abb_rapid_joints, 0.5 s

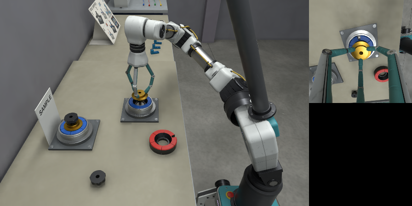R joints 144 52 -80 115 122 -111 -69, 568 -215 104, 1 0 -100, -77 64 0, 41, tips 0 -26 198, 25 15 199, -22 13 199. Torso joints 80. Base. Camera 484 613 693, 2 -79 -62, -100 -2 0
MoveAbsJ [144.4,52.4,-80.1,115.5,122.2,-110.8,-69.4], vmax, fine, tool0;
g_MoveTo 40.7;
Set_thumb [0.0,-26.0,198.0];
Set_index [24.6,14.6,199.1];
Set_middle [-21.9,13.4,198.5];
Set_torso [80.0];
Set_base [0.0,0.0,0.0];

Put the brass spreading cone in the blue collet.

MoveAbsJ [143.3,53.8,-81.8,118.2,120.7,-108.4,-69.4], vmax, fine, tool0;
g_MoveTo 25.8;
Set_thumb [0.0,-0.1,190.0];
Set_index [-13.2,-8.4,181.2];
Set_middle [12.7,-4.0,183.6];
